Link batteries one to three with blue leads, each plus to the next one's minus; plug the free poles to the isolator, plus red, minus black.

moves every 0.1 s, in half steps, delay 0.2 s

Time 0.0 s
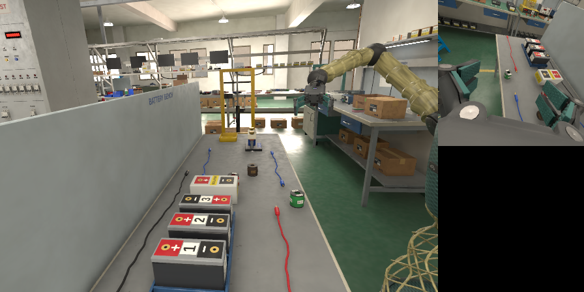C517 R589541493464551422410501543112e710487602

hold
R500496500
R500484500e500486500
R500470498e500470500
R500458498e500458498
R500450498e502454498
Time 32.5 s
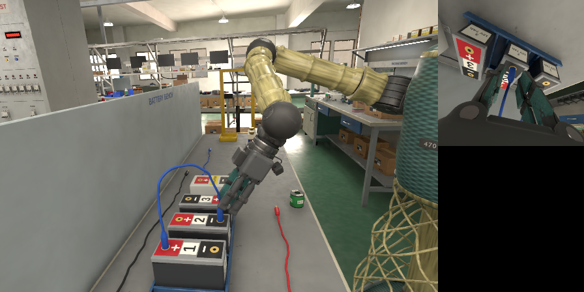C517 R506573388447584499504501400032e541484503

R521480594469506488500e538508647
R499494602467508486500e554492644
R487502597465512487500e560492635
R482504591467514486500
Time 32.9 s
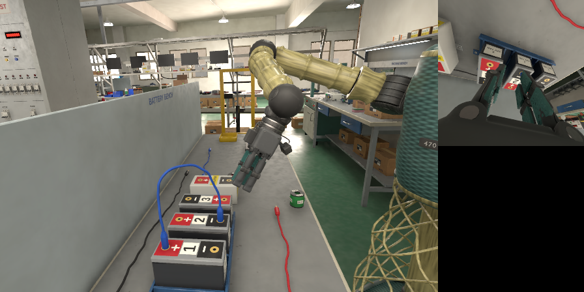C517 R511568406452586482499479402032e549483531

R477508586467514486500
R475512585467516486500
R476510581469518486500
R479506578471520486500e559560596
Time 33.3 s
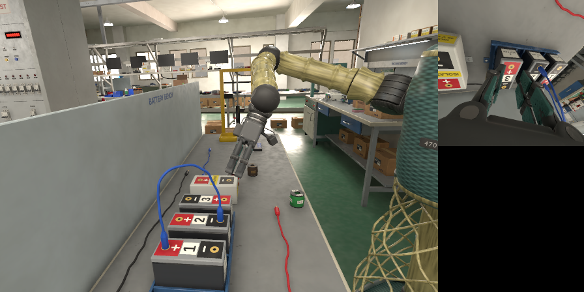C517 R506570425458584465485456411032e561492558

R478506574472520483500e556560582
R478508574472522483500
R478508572474522483500
R480508570476522481500
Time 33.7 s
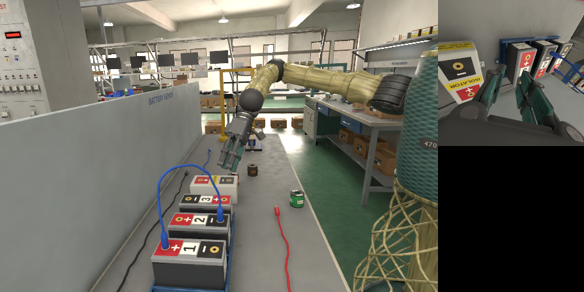C517 R501571442461580454466441427032e573504577

R481506567478522480500
R479506568477522478500
R479506568477522478500
R479506566479522476500
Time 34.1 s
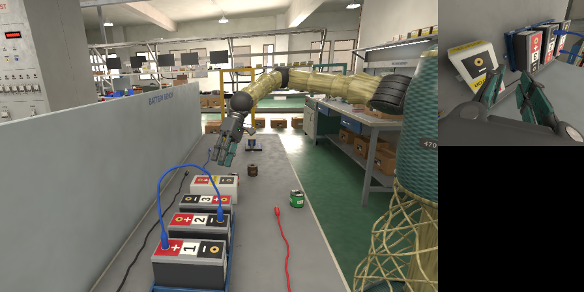C517 R497573457465576445446436445032e584512588

R481506565481520475500
R481506565480520473500
R479506566480520473500
R479506566480518473500
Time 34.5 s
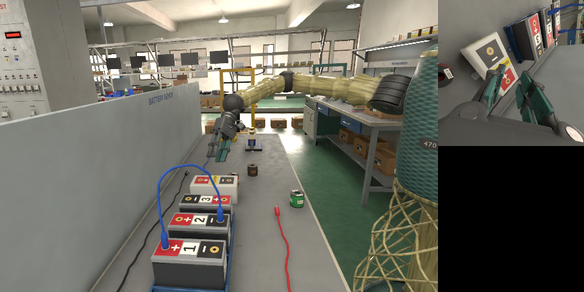C517 R492574472470573439427441465032e593518594

R479506566482516471500
R479506566482516471500
R479508566480514471500
R479510568479514470500
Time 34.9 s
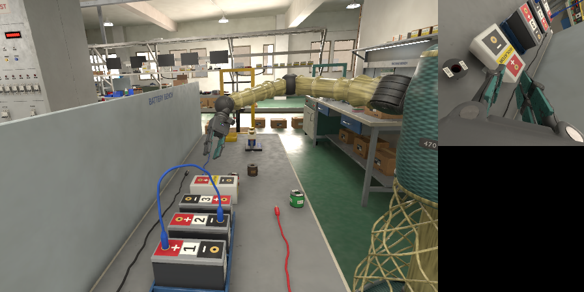C517 R487576486477569432413454483032e597521597

R478512570479512470500
R476516570479510470500
R476528572479510470500e489512496
R478538570479510470500e487516495
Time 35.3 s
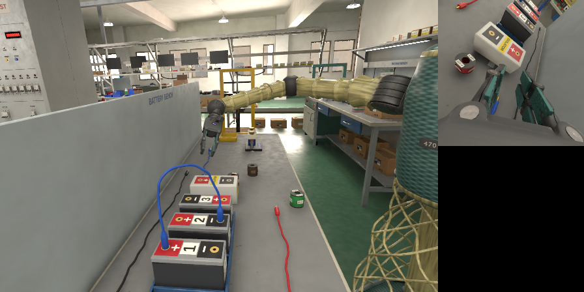C517 R482578502486562423403474497032e598523598

R479552557480508471500e477510486
R484562540481506475500
R491560518487504484500
R498548502494502493500
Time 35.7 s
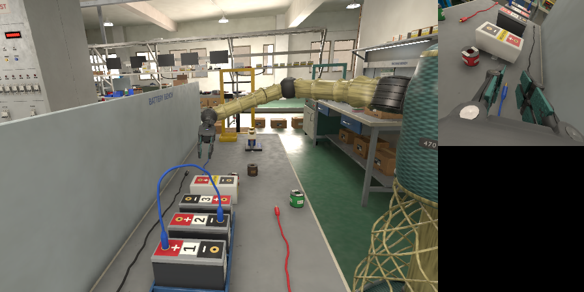C517 R478589515494551414400496505032e593525595

R503524493
R504508491500500500500
R504498489
R504496489502500500500
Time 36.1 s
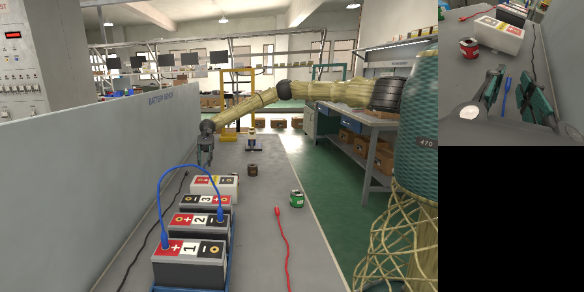C517 R477597516495548413400500506032e591526594

hold
R503498493
R503502493
R501514484
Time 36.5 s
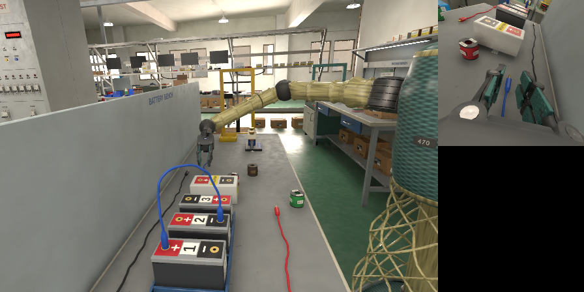C517 R477596515495549413400500506032e591526594

R499530474500498500500
R496540472
R495538476502498500500
R499532486
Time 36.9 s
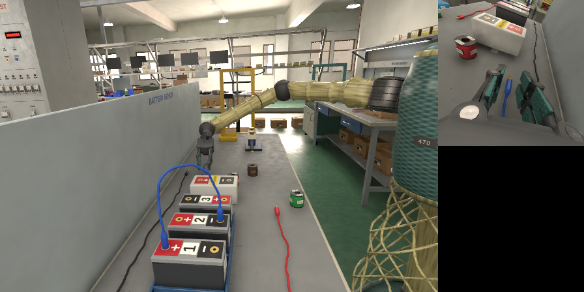C517 R476602511496549413400500505032e588526591

R500522492
R502514500
R500508502
hold
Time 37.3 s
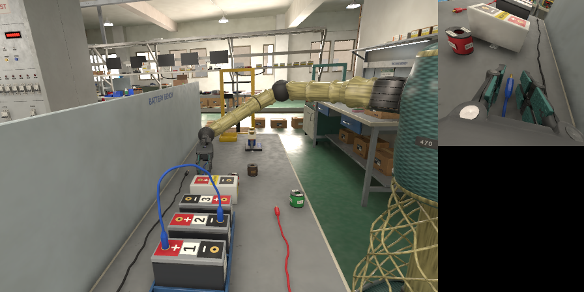C517 R476606508496550413400500504032e585527589

R498502502500500500468
hold
hold
hold
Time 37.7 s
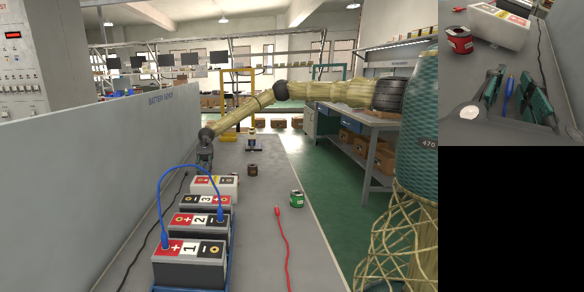C517 R476606508496550413400500504018e584527589

R500502502
hold
hold
R502502502500500500517
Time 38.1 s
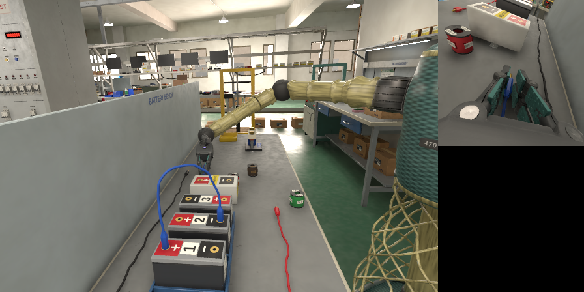C517 R476606508496549413400500504015e584527589

hold
R502502500
hold
R502496502
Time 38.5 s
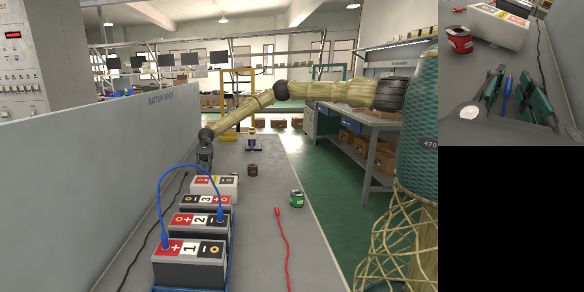C517 R476606509496549413400500505031e584528589

R504484507
R504470511
R504464511
R504466511
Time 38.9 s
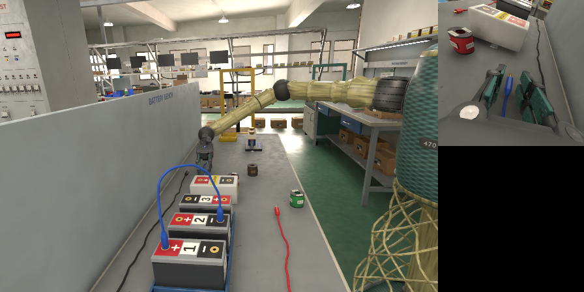C517 R476604511496549413400500505032e586527590

R504468507
R503474505
R503482504
R504490499
